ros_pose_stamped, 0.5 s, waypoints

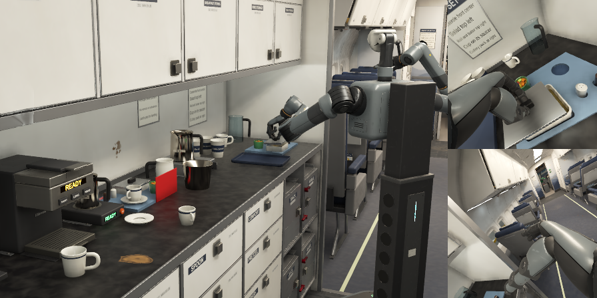R 371 -298 462, 81 43 -40, 46 -89 -2, 96, tips 17 -13 122, 29 106 123, 6 107 125, -18 107 121. L 682 117 84, 8 -10 -99, -81 -59 0, 7, tips 17 -34 123, 25 -58 125, 6 -58 125, -13 -42 57. Base. Camera -1721 1887 664, 84 -50 -21, -51 -86 0
right_pose: {position: {x: 0.3714, y: -0.2979, z: 0.4625}, orientation: {x: -0.815, y: -0.191, z: -0.530, w: 0.139}}
right_gripper: {position: 0.0960}
right_thumb: {thumb_x: 0.0168, thumb_y: -0.0127, thumb_z: 0.1219}
right_index: {index_x: 0.0291, index_y: 0.1060, index_z: 0.1235}
right_middle: {middle_x: 0.0056, middle_y: 0.1070, middle_z: 0.1246}
right_ring: {ring_x: -0.0180, ring_y: 0.1068, ring_z: 0.1211}
left_pose: {position: {x: 0.6820, y: 0.1173, z: 0.0839}, orientation: {x: 0.890, y: -0.451, z: 0.058, w: 0.028}}
left_gripper: {position: 0.0072}
left_thumb: {thumb_x: 0.0165, thumb_y: -0.0343, thumb_z: 0.1231}
left_index: {index_x: 0.0245, index_y: -0.0583, index_z: 0.1246}
left_middle: {middle_x: 0.0056, middle_y: -0.0579, middle_z: 0.1250}
left_ring: {ring_x: -0.0135, ring_y: -0.0420, ring_z: 0.0572}
base: {forward: 0.0000, left: 0.0000, turn_left: 0.000}

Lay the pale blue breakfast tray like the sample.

right_pose: {position: {x: 0.3713, y: -0.2980, z: 0.4625}, orientation: {x: -0.815, y: -0.191, z: -0.530, w: 0.139}}
left_pose: {position: {x: 0.6872, y: 0.1090, z: 0.0795}, orientation: {x: 0.887, y: -0.458, z: 0.064, w: 0.021}}
left_gripper: {position: 0.0000}
left_thumb: {thumb_x: 0.0225, thumb_y: -0.0728, thumb_z: 0.1026}
left_index: {index_x: 0.0225, index_y: -0.0376, index_z: 0.1156}
left_middle: {middle_x: 0.0056, middle_y: -0.0371, middle_z: 0.1136}
left_ring: {ring_x: -0.0132, ring_y: -0.0412, ring_z: 0.0576}
base: {forward: -0.0003, left: 0.0000, turn_left: 0.000}
